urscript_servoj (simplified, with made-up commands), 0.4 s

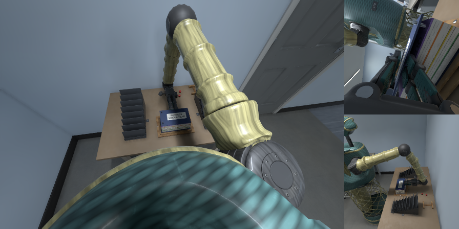R joints 109 13 -3 88 7 -106 -87, 541 -295 859, -94 33 -6, 6 -2 -100, 16. Torso joints 637. Base. Head -30 54. Camera 114 -37 1475, 51 -29 -81, -50 -87 0
servoj([1.8979, 0.2198, -0.0496, 1.5405, 0.1162, -1.8527, -1.5113])
rq_move(220)
set_torso([0.637])
set_base([0.000, 0.000, 0.0000])
set_head([-0.5252, 0.9420])

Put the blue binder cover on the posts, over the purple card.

servoj([1.8907, 0.2267, -0.0592, 1.5131, 0.1067, -1.8755, -1.5216])
rq_move(213)
